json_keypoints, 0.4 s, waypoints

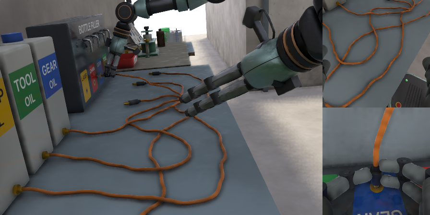R 572 -467 45, 39 2 -92, 12 99 7, 8, tips 0 -13 130, 12 10 131, -12 12 132. L 342 215 142, 37 -76 -53, -90 -44 0, 126, tips 0 75 145, 12 -74 147, -12 -74 147. Base. Camera 492 712 301, -8 -94 -32, -99 11 -10
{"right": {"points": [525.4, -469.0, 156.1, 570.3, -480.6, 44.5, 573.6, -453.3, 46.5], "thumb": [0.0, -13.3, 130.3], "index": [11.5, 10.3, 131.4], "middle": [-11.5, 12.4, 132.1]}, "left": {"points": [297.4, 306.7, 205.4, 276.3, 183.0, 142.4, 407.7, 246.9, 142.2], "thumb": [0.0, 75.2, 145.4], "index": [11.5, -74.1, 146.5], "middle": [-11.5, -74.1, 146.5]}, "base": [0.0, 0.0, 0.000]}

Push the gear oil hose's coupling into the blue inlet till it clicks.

{"right": {"points": [534.9, -469.7, 156.0, 579.8, -477.5, 44.5, 582.3, -457.7, 45.9], "thumb": [0.0, 8.7, 113.2], "index": [11.5, -7.7, 118.4], "middle": [-11.5, -9.5, 118.1]}, "left": {"points": [296.8, 306.9, 205.5, 275.7, 183.1, 142.5, 407.1, 247.0, 142.3]}, "base": [0.1, 0.1, 0.000]}
